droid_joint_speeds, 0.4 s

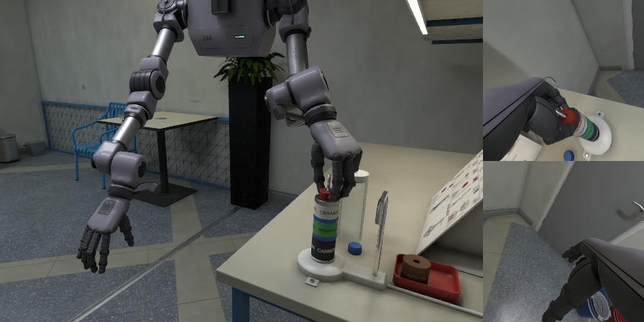R joints 39 -6 19 164 22 -165, 616 -81 785, 0 0 -100, 100 0 0, 96, tips 15 -12 123, 26 105 124, 5 106 125, -16 106 122, -40 102 103. L joints 17 11 89 -14 -78 41, 551 412 995, -1 1 -100, -74 -67 0, 23, tips 17 -27 124, 22 -67 125, 5 -64 124, -11 -40 61, -27 -37 56. Torso joints 601. Base. Camera 1163 442 1226, -91 -32 -28, -33 94 0

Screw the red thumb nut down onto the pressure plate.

[-0.03, 0.00, 0.05, 0.02, 0.02, -0.03, 0.00, 0.000, 0.000, 0.000, 0.000, 0.000, 0.000, 0.000, 0.000, 0.000, 0.000, 0.000, 0.000, 0.000, 0.000, 0.000, -0.14, 0.43, 0.21, 1.22, 0.28, -1.31, 0.92, -0.005, 0.001, 0.000, 0.000, 0.000, 0.000, 0.000, -0.003, 0.002, 0.000, -0.003, -0.006, 0.000, -0.001, -0.005, 0.000, 0.000, 0.000, 0.000]
